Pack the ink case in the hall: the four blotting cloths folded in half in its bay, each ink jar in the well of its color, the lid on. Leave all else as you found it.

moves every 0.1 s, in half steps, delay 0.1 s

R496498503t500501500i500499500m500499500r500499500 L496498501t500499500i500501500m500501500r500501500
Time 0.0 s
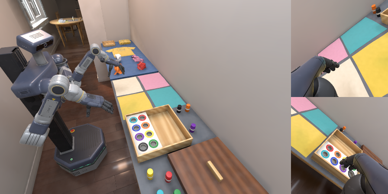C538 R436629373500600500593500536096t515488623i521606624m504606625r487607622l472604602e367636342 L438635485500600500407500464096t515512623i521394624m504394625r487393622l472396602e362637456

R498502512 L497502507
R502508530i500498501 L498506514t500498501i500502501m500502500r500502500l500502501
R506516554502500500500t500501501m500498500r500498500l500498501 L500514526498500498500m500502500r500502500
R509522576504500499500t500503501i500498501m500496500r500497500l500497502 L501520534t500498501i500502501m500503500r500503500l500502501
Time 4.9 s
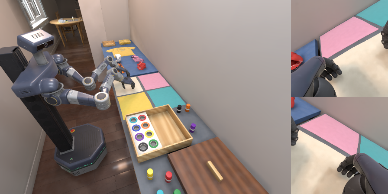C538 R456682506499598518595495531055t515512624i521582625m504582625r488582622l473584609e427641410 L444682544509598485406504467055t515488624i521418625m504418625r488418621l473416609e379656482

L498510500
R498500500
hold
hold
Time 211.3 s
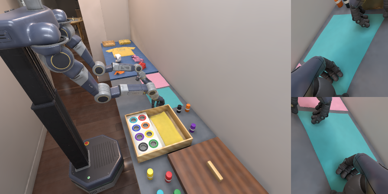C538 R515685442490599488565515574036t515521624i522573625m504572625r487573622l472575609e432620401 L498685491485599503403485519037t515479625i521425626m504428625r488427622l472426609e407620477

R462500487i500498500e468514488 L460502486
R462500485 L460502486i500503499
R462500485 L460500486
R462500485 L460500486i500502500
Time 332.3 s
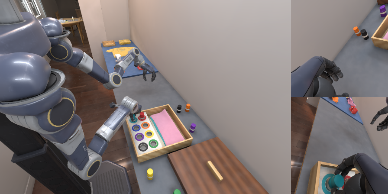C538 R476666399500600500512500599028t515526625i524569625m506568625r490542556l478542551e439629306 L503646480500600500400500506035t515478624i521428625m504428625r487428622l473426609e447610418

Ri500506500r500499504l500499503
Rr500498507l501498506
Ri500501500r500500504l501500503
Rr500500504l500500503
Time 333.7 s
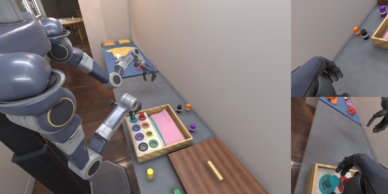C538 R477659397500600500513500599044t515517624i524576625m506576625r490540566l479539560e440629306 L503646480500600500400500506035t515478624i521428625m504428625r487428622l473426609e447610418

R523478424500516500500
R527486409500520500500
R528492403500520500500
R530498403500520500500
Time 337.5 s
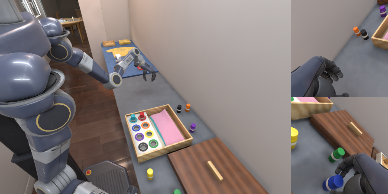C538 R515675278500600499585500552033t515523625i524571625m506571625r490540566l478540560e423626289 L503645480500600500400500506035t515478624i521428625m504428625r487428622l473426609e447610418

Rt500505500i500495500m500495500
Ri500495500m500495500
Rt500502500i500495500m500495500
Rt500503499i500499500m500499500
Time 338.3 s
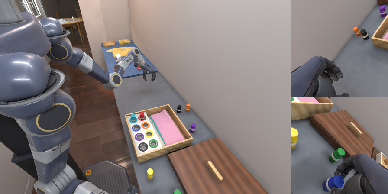C538 R515675278500600499585500552022t515528624i524566625m506565625r490540564l479539558e423626289 L503645480500600500400500506035t515478624i521428625m504428625r487428622l473426609e447610418

Rr500500497l501500498
Rr500500497l500500498
Rm500494498r500500497l500500498
hold
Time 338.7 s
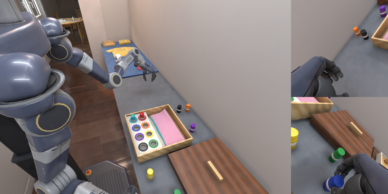C538 R515675278500600499585500552022t515529624i524566625m506565625r490540561l479540555e423626289 L503645480500600500400500506035t515478624i521428625m504428625r487428622l473426609e447610418

R498498498r500501497l500501498
hold
R498490500
R498478500i499493498r500501499l500501498
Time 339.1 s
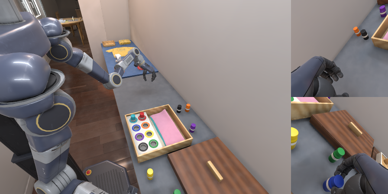C538 R515674278500600499585500552022t515529624i524566625m506565625r490541557l478541553e423626289 L503645480500600500400500506035t515478624i521428625m504428625r487428622l473426609e447610418

R498462500
R496450501
R494440511502496500500r499501499
R488434532502490500500
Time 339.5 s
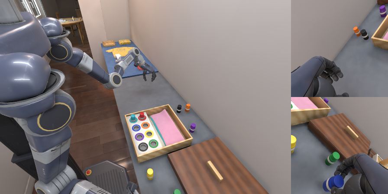C538 R515666278500600499585500552022t515529624i524565625m506565625r490542557l478542551e423626289 L503645480500600500400500506035t515478624i521428625m504428625r487428622l473426609e447610418

R480438555500486500500
R473454577500480500500
R470470589500476500500
R467486594500476500500
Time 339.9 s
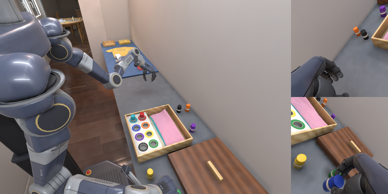C538 R510654295500600499576500565022t515529624i524565625m506565625r490542556l478542551e419625286 L503645480500600500400500506035t515478624i521428625m504428625r487428622l473426609e447610418

R467496596500478500500
R467498596502478502500
R469498595502480500500
R469498595502480500500
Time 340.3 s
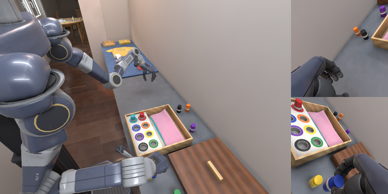C538 R504653313500600499566500575022t515529624i524565625m506565625r490542556l478542551e416623281 L503645480500600500400500506035t515478624i521428625m504428625r487428622l473426609e447610418

R467498596502480500500
R468498598500482500500e523506491
R467498596500482500500
R467498596502482500500
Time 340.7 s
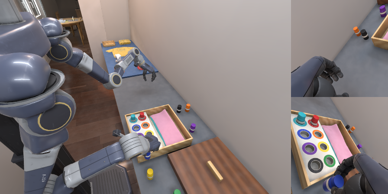C538 R497653337500600499553501585022t515529624i524565625m506565625r490542556l478542551e420623278 L503645480500600500400500506035t515478624i521428625m504428625r487428622l473426609e447610418

R467498594502482500500
R467498594500482500500
R467498594500482500500
R467498596502484500500
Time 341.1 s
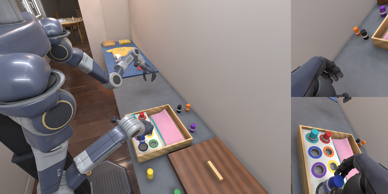C538 R490653358500600499541501591022t515529624i524565625m506565625r490542556l478542551e428626284 L503645480500600500400500506035t515478624i521428625m504428625r487428622l473426609e447610418

R468504589502486500500
R471514579500486500500
R475520564500490500500
R481520547502492500500
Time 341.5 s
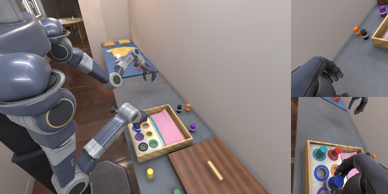C538 R485655375500600499533501595022t515529624i524565625m506565625r490542556l478542551e433628291 L503645480500600500400500506035t515478624i521428625m504428625r487428622l473426609e447610418

R485516535502494500500
R488512526502496500500
R492508515
R495502507
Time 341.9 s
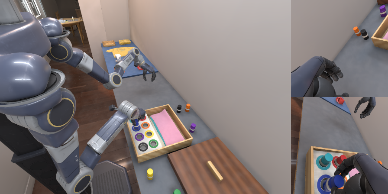C538 R482659383500600500529500596022t515529624i524565625m506565625r490542556l478542551e435629295 L503645480500600500400500506035t515478624i521428625m504428625r487428622l473426609e447610418

hold
hold
hold
R500502498
R500504498
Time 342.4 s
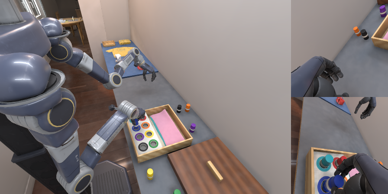C538 R482659383500600500529500596022t515529624i524565625m506565625r490542556l478542551e435629295 L503645480500600500400500506035t515478624i521428625m504428625r487428622l473426609e447610418

R498506498
R498506498
R498506498
R500506498
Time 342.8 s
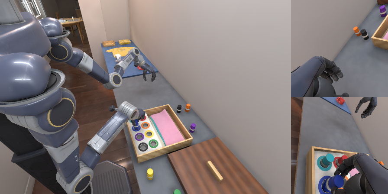C538 R482661383500600500529500596022t515529624i524565625m506565625r490542556l478542551e435629295 L503645480500600500400500506035t515478624i521428625m504428625r487428622l473426609e447610418

R500510498
R498512498
R498514498
R498514498
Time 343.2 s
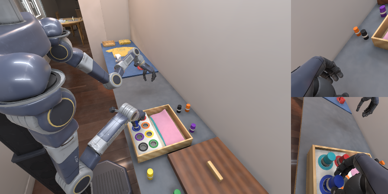C538 R482663383500600500529500596022t515529624i524565625m506565625r490542556l478542551e435629294 L503645480500600500400500506035t515478624i521428625m504428625r487428622l473426609e447610418

R500512498
R500508498
R498506498
R498504498
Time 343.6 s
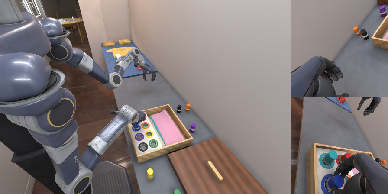C538 R482666383500600500529500596022t515529624i524565625m506565625r490542556l478542551e434629294 L503645480500600500400500506035t515478624i521428625m504428625r487428622l473426609e447610418

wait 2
Rt501507498i500497499m500497499
Rt500499500i500499500m500499500
Rt500499500i500502500m500502500
Rt500498500i500503500m500503500
Rt500497500i500504500m500504500
Rt500492500i500508500m500508500r500499502l500499501
Rt500492500i500507500m500508500r501497503l500500503
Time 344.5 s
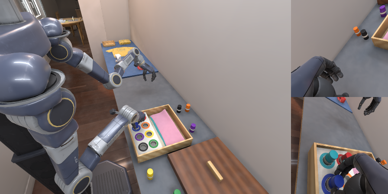C538 R482666383500600500529500596028t515526624i524569625m506568625r490542556l478542551e434629294 L503645480500600500400500506035t515478624i521428625m504428625r487428622l473426609e447610418

Rr500499506l500499503
Rt500497500i500502500r500499504l501498506
Rr500500503
Rr500500502l500500503
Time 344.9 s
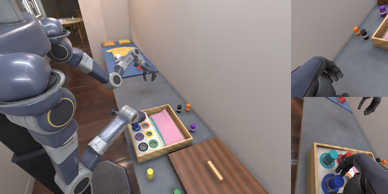C538 R482666383500600500529500596043t515518624i524576625m506576625r490540562l478540556e434629293 L503645480500600500400500506035t515478624i521428625m504428625r487428622l473426609e447610418

Rr500500502l500500502
Rr500500502
Rr500500502
Rr500500502
R498492498
R498480498
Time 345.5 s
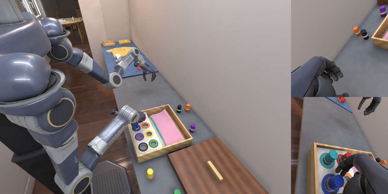C538 R482666383500600500529500596043t515517624i524576625m506576625r490540565l478539559e434629294 L503645480500600500400500506035t515478624i521428625m504428625r487428622l473426609e447610418

R501468494
R504460485500502500500
R509462466500506500500
R515474439498514500500
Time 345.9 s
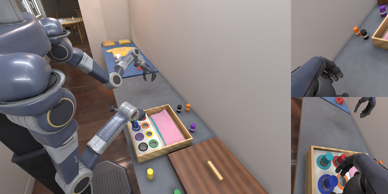C538 R483658380500600500531500595044t515517624i524576625m506576625r490540566l478539559e434629293 L503646480500600500400500506035t515478624i521428625m504428625r487428622l473426609e447610418

R523484418498518500500
R527492409500520500500
R527498407500524500500e472482443
R527502407500526500500e470480446
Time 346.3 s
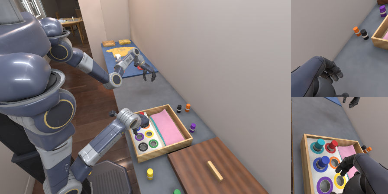C538 R488656363500600500543500590044t515517624i524576625m506576625r490540566l478539559e429627286 L503645480500600500400500506035t515478624i521428625m504428625r487428622l473426609e447610418

R527504407500524500500
R527506405500526500500
R527508407500526500500
R527510407500524500500
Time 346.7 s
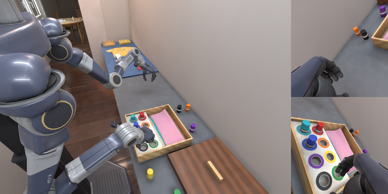C538 R494657343500600500560500580044t515517624i524576625m506576625r490540566l478539559e421622275 L503645480500600500400500506035t515478624i521428625m504428625r487428622l473426609e447610418

R525514407498522500500
R525520409498520500500
R521532422500516500500e480486487
R515544439500512498500
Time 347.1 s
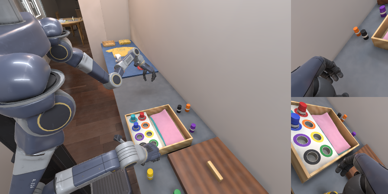C538 R500661323500600500572500569044t515517624i524576625m506576625r490540566l478539559e414618271 L503645480500600500400500506035t515478624i521428625m504428625r487428622l473426609e447610418

R511548462
R504546483
R500540498500500500500
R498532500
